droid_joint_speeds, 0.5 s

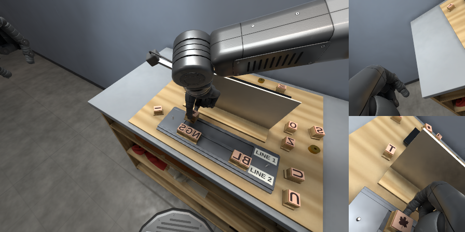R joints 131 13 -110 108 93 -82 118, 441 -7 936, -15 7 -99, 88 -44 -17, 14, tips 16 27 124, 16 67 125, 6 45 62, -10 43 56, -22 42 51. L joints 149 84 -96 110 99 -94 19, 391 398 1106, 0 0 -100, -98 17 0, 25, tips 15 -19 124, 15 -75 125, 6 -43 74, -10 -40 66, -21 -39 59. Torso joints 194. Base. Head 7 42. Camera 147 13 1272, 63 9 -77, 12 -99 -2

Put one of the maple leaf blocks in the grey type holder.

[-0.05, -0.03, -0.08, 0.02, -0.07, 0.07, 0.07, 1.00, 0.000, 0.000, 0.000, 0.000, 0.000, 0.000, 0.000, 0.000, 0.000, 0.000, 0.000, 0.000, 0.000, 0.000, 0.000, 0.00, 0.00, 0.00, 0.00, 0.00, 0.00, 0.00, 0.74, 0.000, 0.000, 0.000, 0.000, 0.000, 0.000, 0.000, 0.000, 0.000, 0.000, 0.000, 0.000, 0.000, 0.000, 0.000, 0.000, 0.000, 0.000, 0.000, 0.00, 0.00]
